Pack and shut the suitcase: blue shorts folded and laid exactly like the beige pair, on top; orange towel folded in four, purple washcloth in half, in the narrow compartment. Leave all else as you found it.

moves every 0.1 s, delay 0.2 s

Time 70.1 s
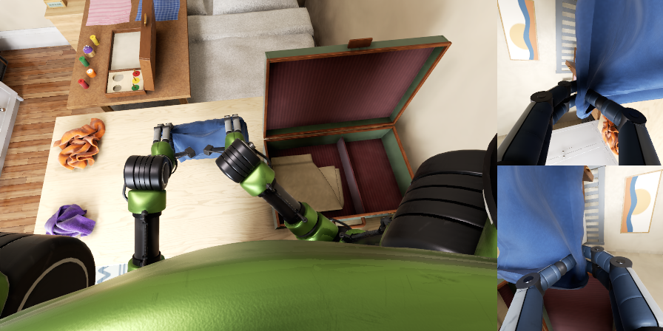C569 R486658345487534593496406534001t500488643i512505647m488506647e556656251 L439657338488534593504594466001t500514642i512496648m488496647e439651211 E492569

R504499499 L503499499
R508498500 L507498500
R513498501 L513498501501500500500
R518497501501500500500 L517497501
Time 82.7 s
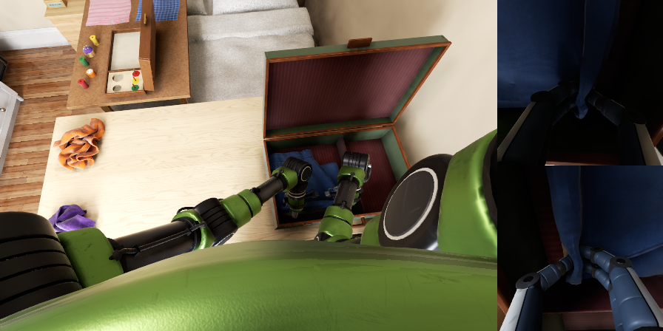C569 R587738302500600499487501599001t500487643i512505646m488505646e547656248 L539738297500600499513499401001t500514642i512496647m488496647e475645267 E492569

hold
hold
Ri500478488m500480489 L499500499i500524486
Rt500517492i500487492m500488493 Lt500484493i500514491m500512492
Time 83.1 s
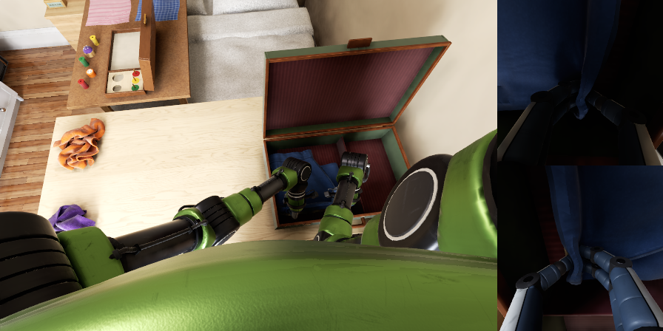C569 R587740301500600497487503599001t500487643i512505646m488505646e547656248 L539739296500600497514497401001t500514642i512496647m488496647e476645268 E492569

Rt500502499i500504498m500504498 Lt500498500i500496497m500495498
R499499500t500491502i500516500m500516500 L499499500t500508503i500483499m500483500
Rt500489503i500517501m500517501 Lt500511504i500481500m500482501
R499499501501500500500t500488502i500516501m500515501 L499498501t500511503i500483501m500484501
R499499501t500492501i500507500m500506500 L499498501t500508501i500493500m500493500
R499498501t500498500i500501500m500501500 Lt500503500m500498500
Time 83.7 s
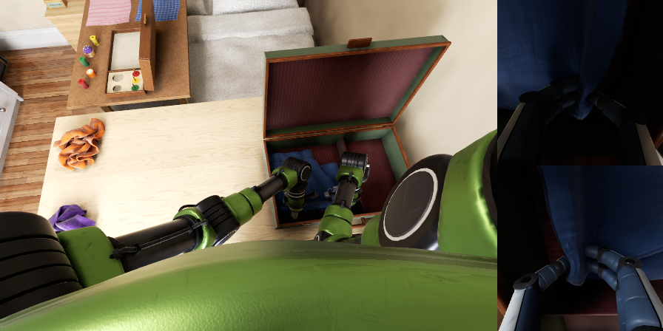C569 R587739302501600497487504599019t500480645i512517646m488517646e547656249 L539739296500600497513497401019t500520645i512484646m488484646e476645268 E492569

Rt500502499i500499500m500500501 L499499501t500499499i500501500
R499499500t500508498i500495499m500496499 Lt500497499m500501500
Rt500514496i500491498m500491498 L499499500501500500500t500497500
Rt500515495i500489497m500489497
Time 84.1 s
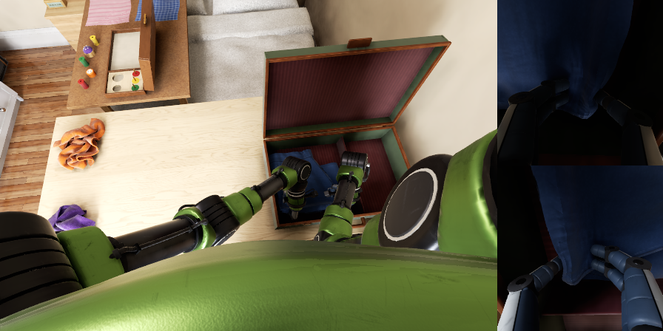C569 R587739302501600497487503599031t500474646i512523646m488523646e547656248 L539739297500600497513497401032t500526646i512477646m488477647e476644268 E492569

Rt500495502i500503501m500503501 Lt500499500
Rt500489504
Rt500486504
hold
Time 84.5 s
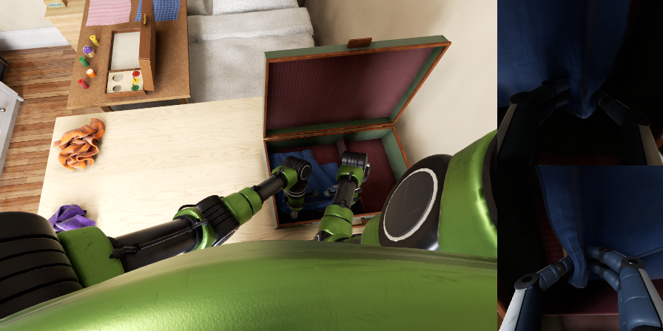C569 R587739302500600497487503599012t500486642i512515645m488515645e547656249 L539739297500600498513498401029t500524646i512477646m488477647e476645268 E492569

Rt500499500
R499497499501500500500t500502499 L499498499
R499494499502500501500t500503499 L499494499502500500500
R499489499503500501500 L499490499503500500500
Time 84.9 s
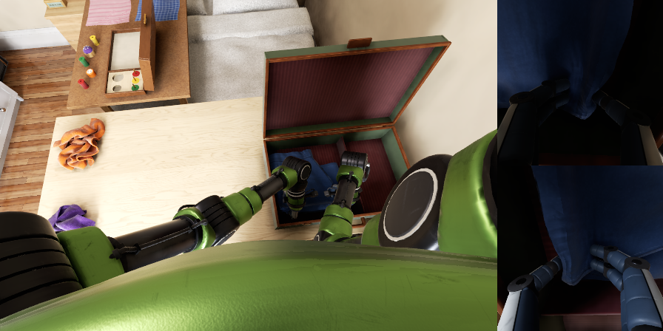C569 R587739302500600497487503599032t500473646i512522647m488522646e547656249 L539739297500600498513498401029t500524645i512477646m488477647e476645268 E492569

R499485499504500501500 L499486499505500500500
R499481499506500501500t500501500 L499482498506500501500
R499479498508500501500 L499479498508500501500
R500478498509500501500 L499478498509500501500
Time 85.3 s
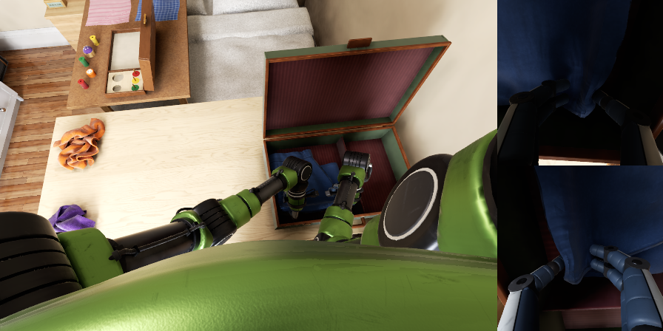C569 R587737302500600500487500599029t500476645i512522647m488522646e546656247 L539736297500600500513500401029t500524645i512477646m488477647e474646266 E492569

R500479497510500501500 L500479497510500501500
R500480498511500501500 L500481497510500502500
R499482497511500501500 L500482497510500502500
R499482498511500501500 L500482497511500502500
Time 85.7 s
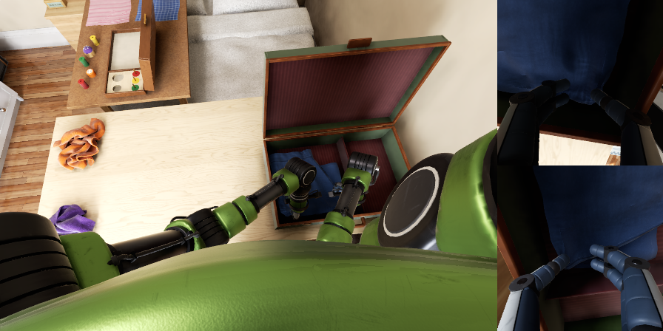C569 R587730302498600510487490599029t500476645i512522647m488522646e542655242 L539729297499599510513510401029t500524645i512477646m488477647e469649261 E492569

R499482498510500501500 L499482498511500501500
R499481499510500502500 L499481499511500501500
R499481500510500501500 L498481500510500501500
R499481502511500501500 L498481502510500502500
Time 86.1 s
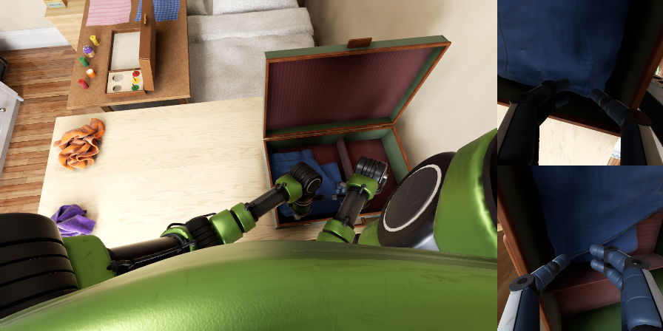C569 R587724302497597522487477597029t500476645i512522647m488522646e538653237 L539723297497597522513523403029t500524645i512477646m488477647e466651257 E492569

R499481503511500501500 L499482503511500502500
R499483504510500502500 L499483504510500502500
R499485504509500501500 L499485504509500501500
R499488503507500501500 L498488504507500501500
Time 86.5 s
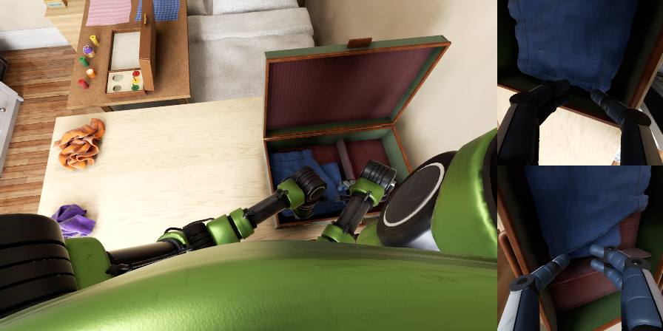C569 R587717303496594534488466593029t500476645i512522647m488522646e533652234 L539717298495594534513534407029t500524645i512477646m488477647e464652254 E492569

R498491502505500501500 L499491503505500500500
R498494501 L499494502503500500500
R499497501502500500500 L499497501502500500500
hold
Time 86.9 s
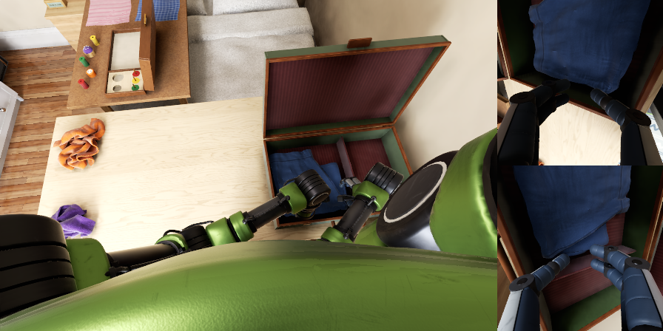C569 R587713305494590542488457590029t500476645i512522647m488522646e531651233 L539713300494590542512543410029t500524645i512477646m488477647e463653252 E492569

L499500499
R499499499
hold
R497499500t500494500i500506500m500506500 L497499499t500506500i500494500m500494500
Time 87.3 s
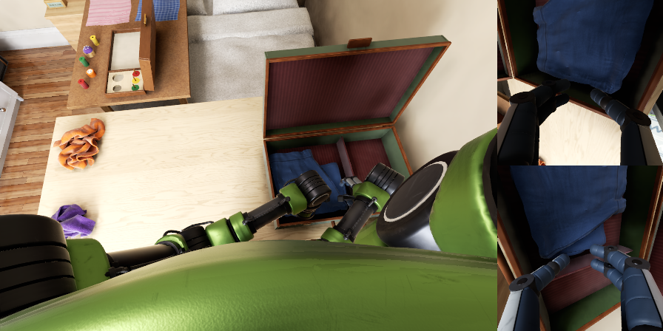C569 R587712305494590544488456589029t500476645i512522647m488522646e530651233 L539712300494590544512544411029t500524645i512477646m488477647e463653252 E492569

R493499504499498499500t500485500i500515500m500515500 L491499501t500515500i500485500m500485500
R487500510499495499500 L483498503501500500500
R479500517498492498500i500510500m500510500 L472497505
R472500524498490498500 L463496506502500500500
R463499530498487497500 L452495508503500501500
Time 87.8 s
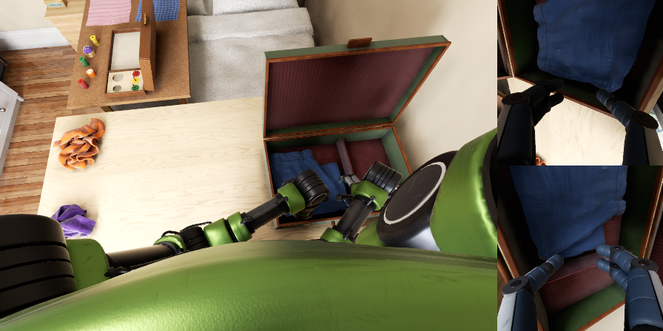C569 R585712307494590543486457589051t500465645i512533647m488533647e531651232 L537712301494590544512544411051t500535646i512467647m488467647e461653252 E492569

R457499535499485496500 L445494510504500501500
R452500537499483496500 L440493511504500501500
R450500537500483496500 L439493511504500501500
R449501535501483497500 L439494511504500501500
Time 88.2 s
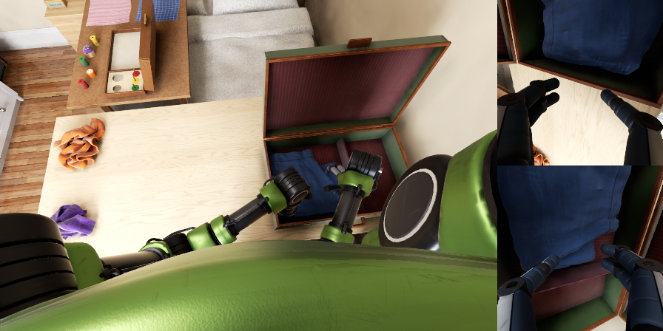C569 R575712316491591540473460587058t500462645i512537647m488537647e540652231 L523710304494588546512547412058t500538645i512463646m488463646e451655247 E492569

R448501533502483497500 L440494511504500501500
R448501532502483497500 L441494511504500501500
R447501530503483496500 L441494511504500501500
R446500529504483496500 L441494511504500501500
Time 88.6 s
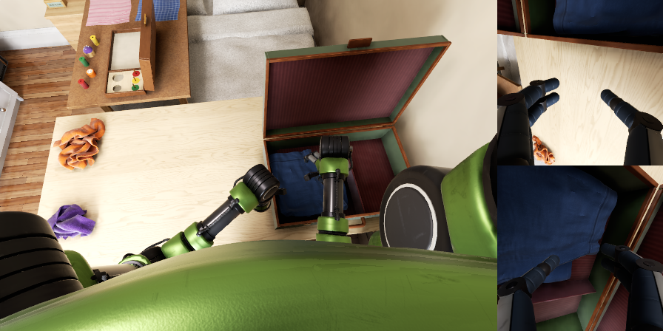C569 R558713329488592538454461580058t500462645i512537647m488537647e549654236 L502708308494586550511550414058t500538645i512463646m488463646e439656239 E492569

R445500528504483496500 L441494511504500501500
R445500528504483495500 L441494510504500501500
R445500527504484495500 L441494510504499501500
R445499527504484494500 L441494511505499501500
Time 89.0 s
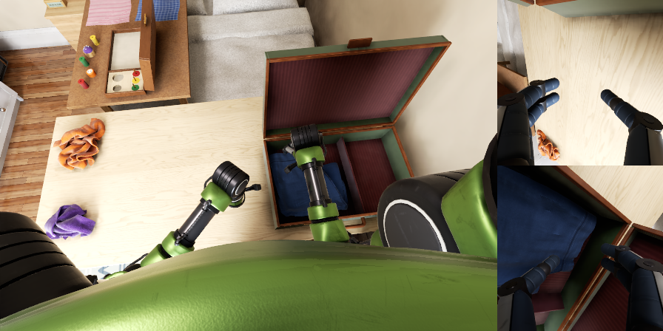C569 R540713339486591538437462568058t500462645i512537647m488537647e552655245 L483706313494584553511554416058t500538645i512463646m488463646e432655229 E492569

R445498527503485493500 L440494511
R446497528502485492500 L440494511504500502500
R447496529501486492500 L440493511504500502500
R449495530499487491500 L440493511504500502500
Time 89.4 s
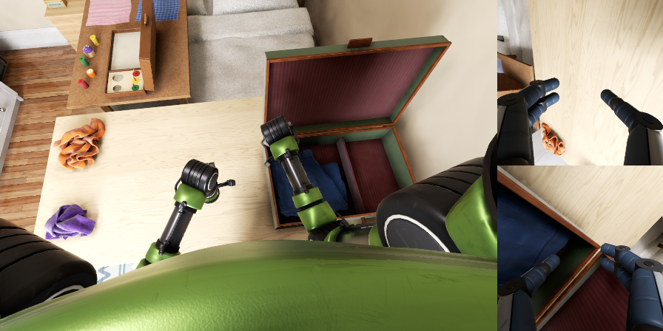C569 R522713349485591539423465553058t500462645i512537647m488537647e550656257 L463704317493582557511557419058t500538645i512463646m488463646e433653219 E492569

R451494531498487490500 L440493511504500501500
R454493533496488489500 L440494511504499501500
R456492534495489489500 L440494511504499501500
R457491535493489488500 L440494511504499501500
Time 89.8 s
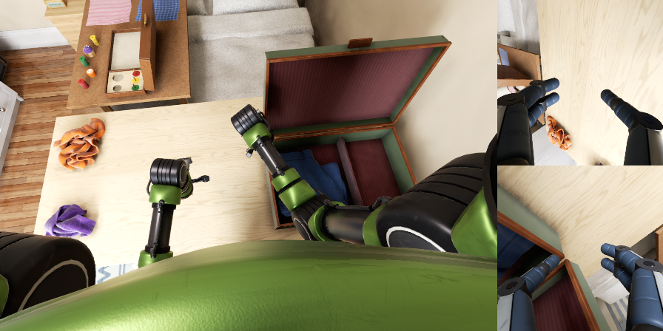C569 R504712360489592537412474540058t500462645i512537647m488537647e540654273 L442702321493579560510561421058t500538645i512463646m488463646e440652215 E492569

R459490534492490488500 L442493511504500502500
R465490531492491489500 L448494510504500502500
R471491526492493491500 L456495508
R479493520494494493500 L467496506502499501500
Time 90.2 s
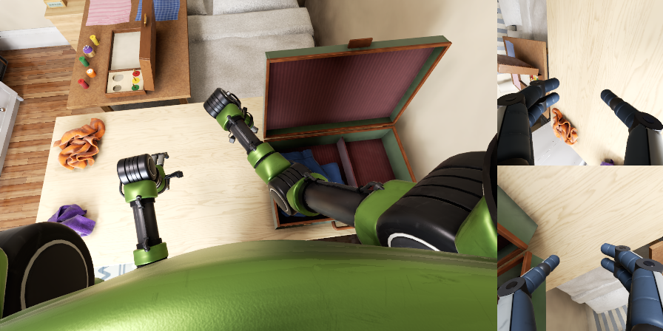C569 R490710372498596529405489530058t500462645i512537647m488537647e524644291 L422700325493577564510564424058t500538645i512463646m488463646e447654220 E492569

R486494514495496495500 L477496504
L488498501
R498498502 L495498500501500500500
L500499499
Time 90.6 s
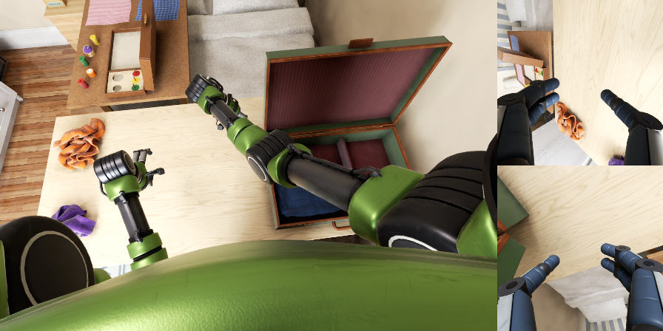C569 R482708379506598521403501523058t500462645i512537647m488537647e512631305 L409699328492575566510566426058t500538645i512463646m488463646e449655226 E492569

hold
hold
hold
hold
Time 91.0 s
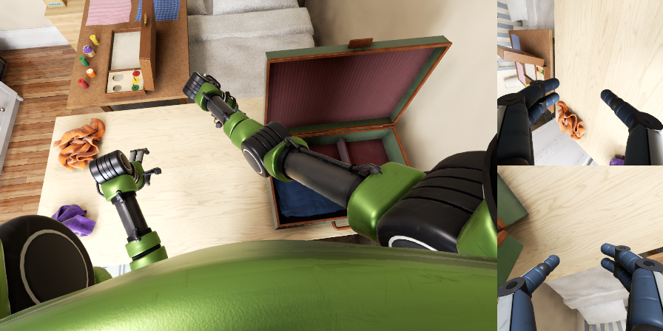C569 R481707380506598520403502522058t500462645i512537647m488537647e510628307 L408699328492574567510567426058t500538645i512463646m488463646e448655227 E492569

hold
R503499499 L503499500
hold
hold
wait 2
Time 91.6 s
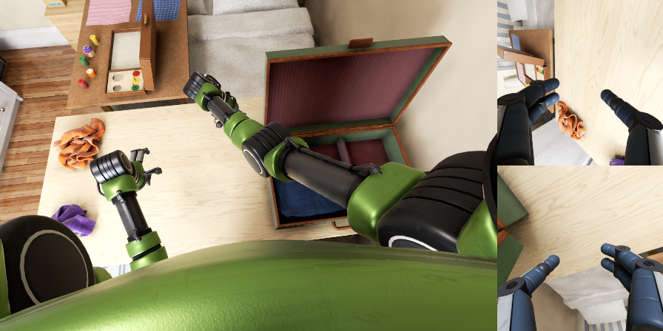C569 R481707380506598520403502522058t500462645i512537647m488537647e511628307 L408699328492574566510567426058t500538645i512463646m488463646e448655227 E492569

hold
B500502501
B501505503
B501507505
B502508506
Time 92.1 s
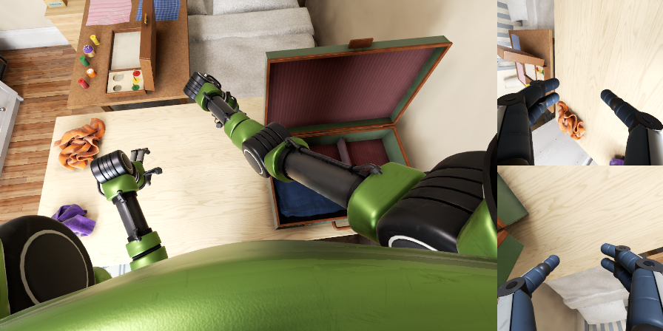C569 R481707380506598520403502522058t500462645i512537647m488537647e511629307 L408699329492574566510567426058t500538645i512463646m488463646e448655227 E492569

B501507505
B501505503
hold
hold
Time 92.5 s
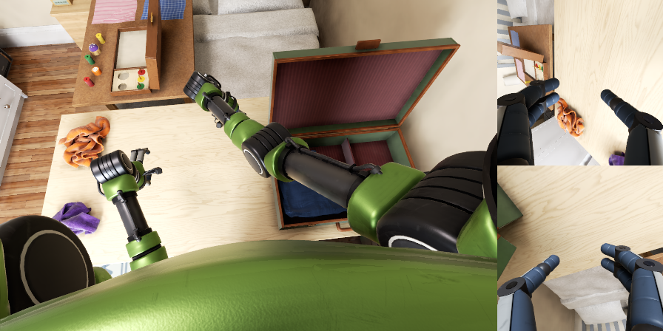C569 R481707380506598520403502522058t500462645i512537647m488537647e512628307 L408699329492574566510567426058t500538645i512463646m488463646e449655227 E492569

hold
B499494496
B498488492
hold
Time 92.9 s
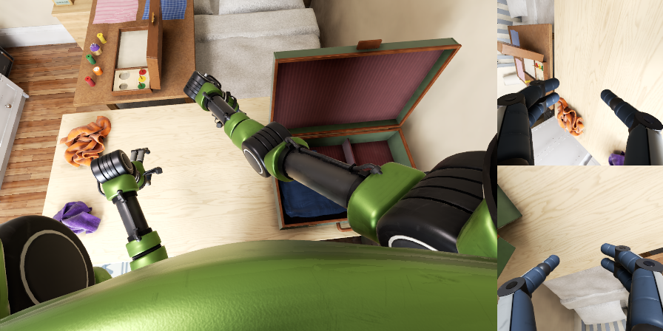C569 R481707381506598520403502522058t500462645i512537647m488537647e510628308 L408699329492574566510567426058t500538645i512463646m488463646e448655227 E492569

hold
hold
hold
hold
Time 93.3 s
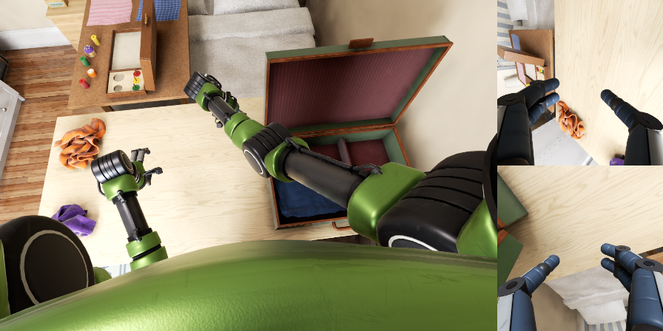C569 R481708380506598520403501522058t500462645i512537647m488537647e509629307 L408698328492574566509567426058t500538645i512463646m488463646e447655226 E492569

hold
hold
hold
hold
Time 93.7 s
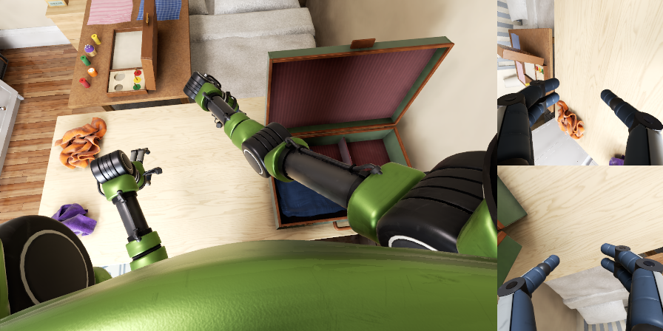C569 R482707380506598520403502522058t500462645i512537647m488537647e512629307 L409699329492574567510567426058t500538645i512463646m488463646e449655227 E492569

hold
hold
hold
hold
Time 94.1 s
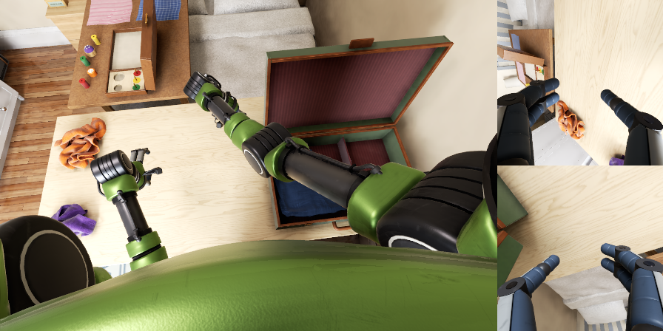C569 R481707380506598520403502522058t500462645i512537647m488537647e510629307 L408699328492574566510567426058t500538645i512463646m488463646e448655227 E492569

hold
hold
R502501499 L501501499
R501507499e499506501 L501507499e499508501
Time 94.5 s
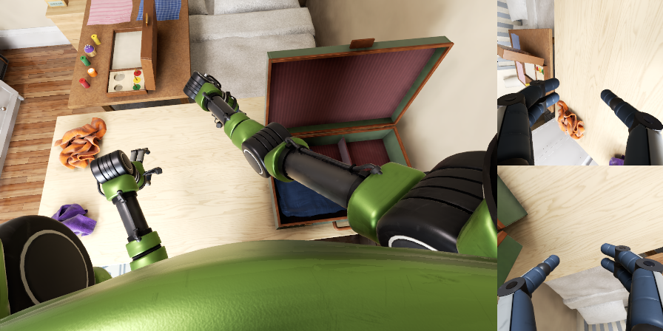C569 R481707380506598520403502522058t500462645i512537647m488537647e511629307 L408699329492574567510567426058t500538645i512463646m488463646e448655227 E492569

R501515499e499515501 L501515499e499517501
R501524499e499523502 L501524499e499525501
R501531499e498524503 L501531499e500527501
R501532499e498523503 L501532499e500527501
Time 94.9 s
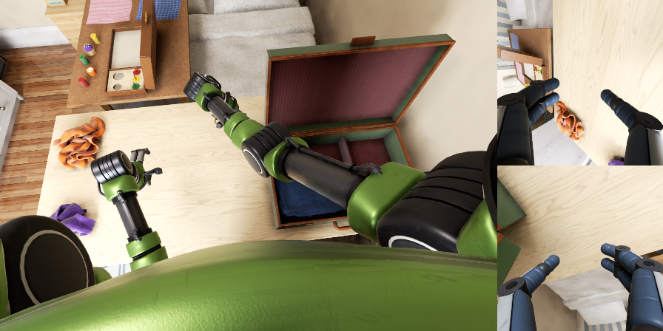C569 R481708380506598520403502522058t500462645i512537647m488537647e511627307 L408699329492574566510567426058t500538645i512463646m488463646e448654227 E492569

R501529499e498524502 L501529499e500527501
R501526499e499525501 L501526499e499527501
R501525499e499525501 L501526499e499527501
R501525499e500525501 L501525499e499527501
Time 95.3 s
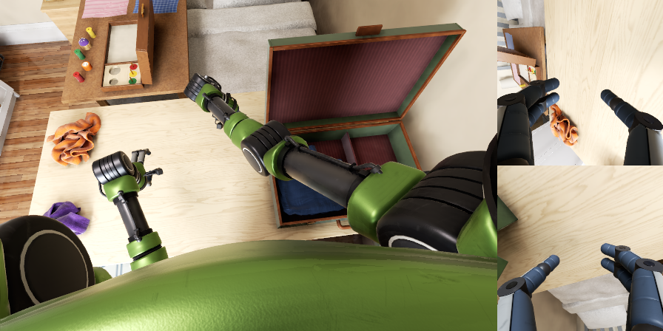C569 R481709380506598520403502522058t500462645i512537647m488537647e510627308 L408701328492574566510567426058t500538645i512463646m488463646e448654226 E492569

R501523499e500526500 L501524499e499527501
R501519499e501529499 L501519499e499527502
Re501520499
hold
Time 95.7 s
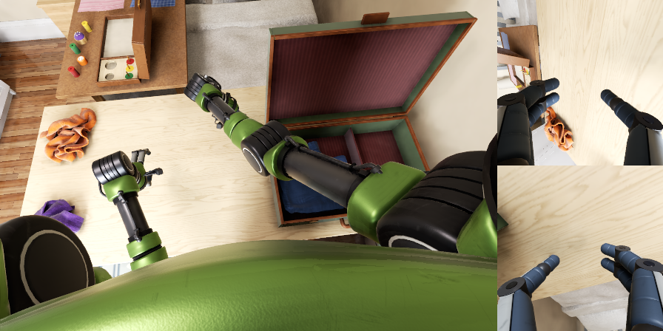C569 R481709380506598520403502522058t500462645i512537647m488537647e510627308 L408700329492574567510567426058t500538645i512463646m488463646e448654227 E492569

hold
hold
hold
hold
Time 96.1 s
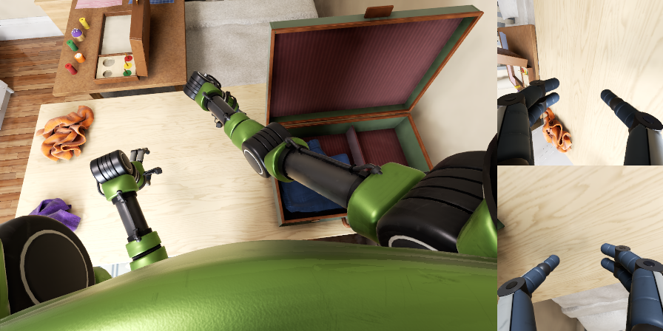C569 R481707380506598520403502522058t500462645i512537647m488537647e511629307 L408699328492574567510567426058t500538645i512463646m488463646e448655227 E492569

L501500500 E495498
E482493
E470488
E470488
hold
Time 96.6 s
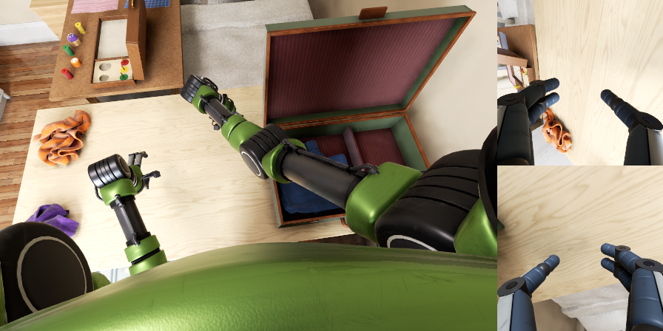C569 R476708379506598520402502519058t500462645i512537647m488537647e508629307 L405699325490574566512567427058t500538645i512463646m488463646e449655225 E490568

hold
hold
hold
hold
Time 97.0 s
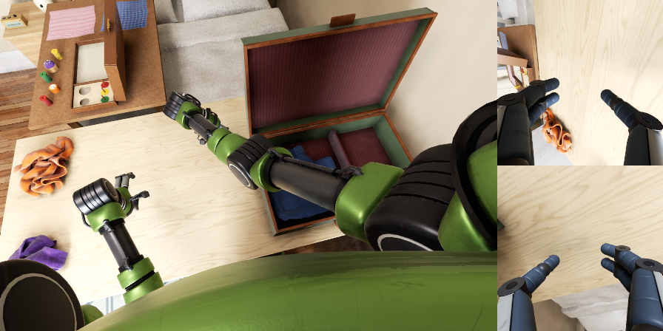C567 R464708376504598520401502511058t500462645i512537647m488537647e502629308 L398700316484574565518567428058t500538645i512463646m488463646e450655220 E485566

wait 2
B500504500
B499513500
B497527500
B496539500
B495550500
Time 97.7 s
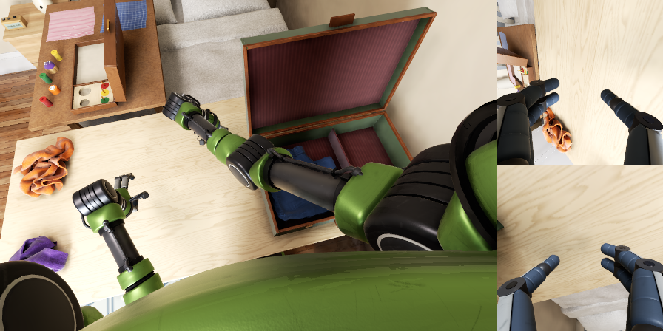C567 R463708376503598520401501510058t500462645i512537647m488537647e500629307 L397699316483574565518567428058t500538645i512463646m488463646e448655219 E485566

B494556500
B494560500
B494559500
B495555500
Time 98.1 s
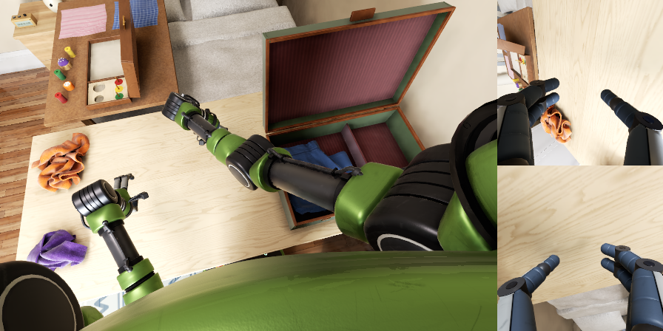C566 R463708376504598520401502510058t500462645i512537647m488537647e501629307 L397700316484574565519567428058t500538645i512463646m488463646e449655220 E485566

B495547500
B496537500
B497526500
B499513500
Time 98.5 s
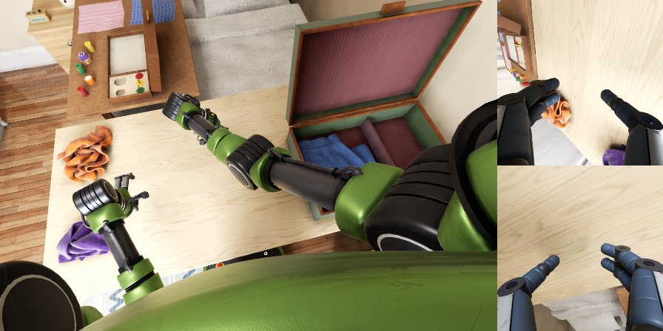C566 R464708377504598520401502510058t500462645i512537647m488537647e503629308 L398700317484574565519567428058t500538645i512463646m488463646e451655220 E485566

B501508506
B503512520
B506524537
B508536552
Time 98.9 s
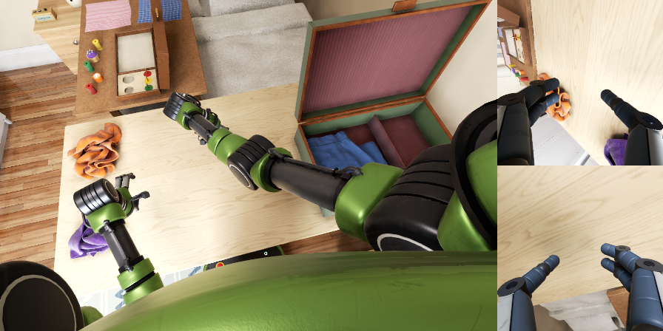C566 R465708377504598520401502510058t500462645i512537647m488537647e503630308 L399700317484574565519567428058t500538645i512463646m488463646e451655220 E485566

B509545563
B509551571
B509552574
B508550573
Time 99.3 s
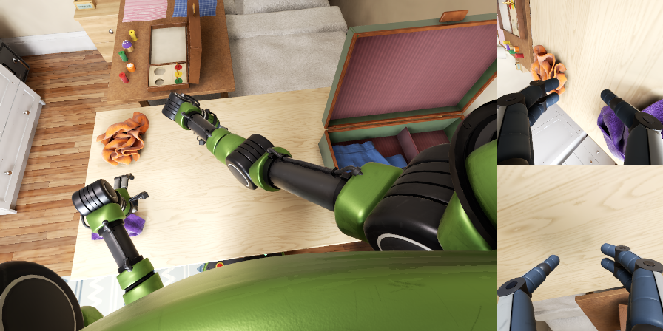C567 R462708376503598520401501510058t500462645i512537647m488537647e499629307 L396699316483574565518567428058t500538645i512463646m488463646e447655219 E485566

B507545566
B507538556
B506529543
B504518527
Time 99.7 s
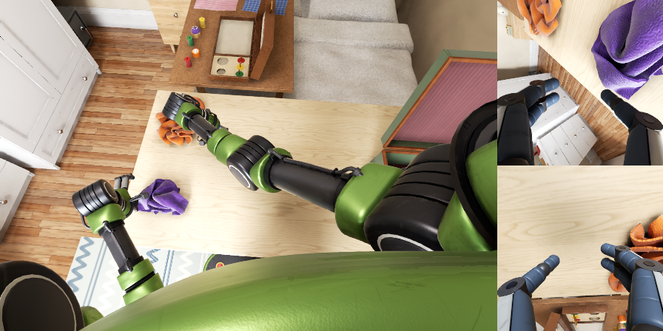C567 R464708376504598520401502510058t500462645i512537647m488537647e504630307 L398700316484574565519567428058t500538645i512463646m488463646e451655219 E485566

hold
hold
hold
hold
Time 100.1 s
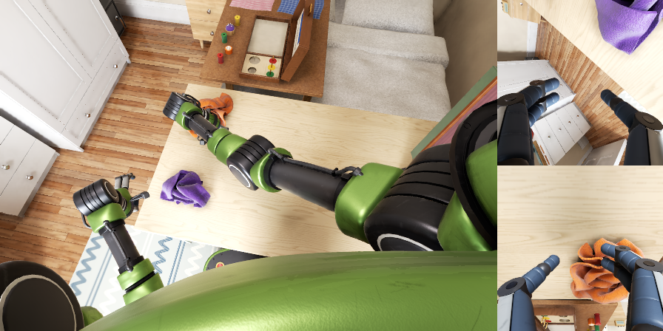C566 R465708377504598520401502510058t500462645i512537647m488537647e505629308 L399700316484574565519567428058t500538645i512463646m488463646e452655220 E485566

hold
hold
hold
hold
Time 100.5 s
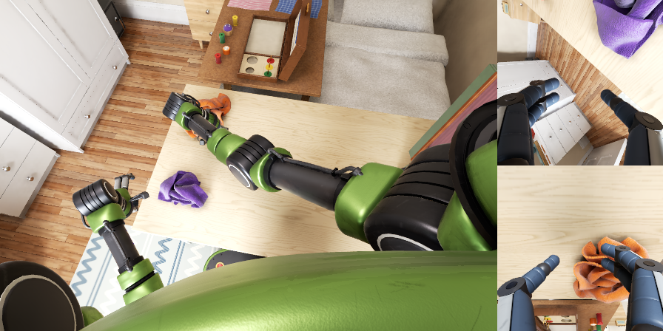C566 R463708376504598520401501510058t500462645i512537647m488537647e501629307 L397699316484574565518567428058t500538645i512463646m488463646e448655220 E485566

hold
hold
hold
hold
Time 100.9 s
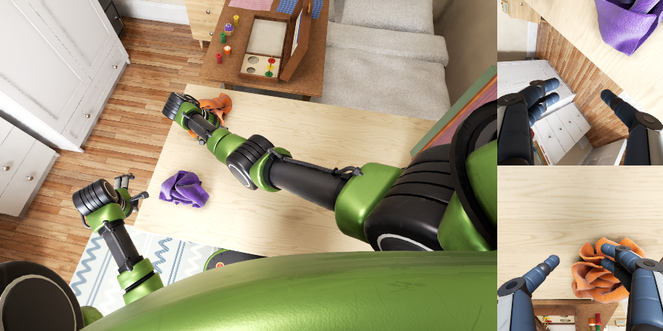C566 R464708376504598520401502510058t500462645i512537647m488537647e502629307 L398700316484574565519567428058t500538645i512463646m488463646e450655220 E485566

R501499500501500500500t500502500i500498500m500498500
R501498502502500500500t500510500i500490500m500490500
R501497504503501500500t500512500i500488500m500488500
R501496506504501500500t500508500i500493500m500492500
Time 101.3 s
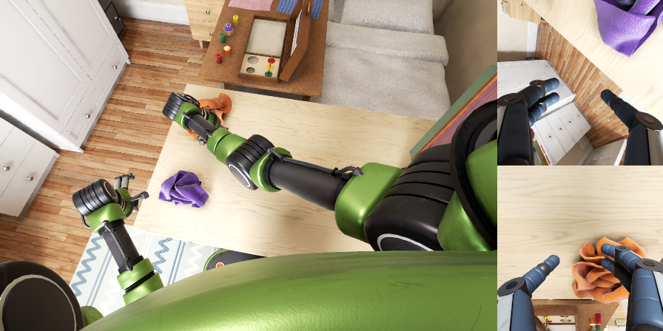C566 R463708376504598520401502510058t500462645i512537647m488537647e502629307 L398700316484574565519567428058t500538645i512463646m488463646e450655220 E485566

R501495509505502500500t500508499i500494499m500494499
R502495510506502500500t500503500i500496500m500497500
R502495510506502501500t500508498i500493499m500493499
R502496509506501501500t500517494i500485496m500485496
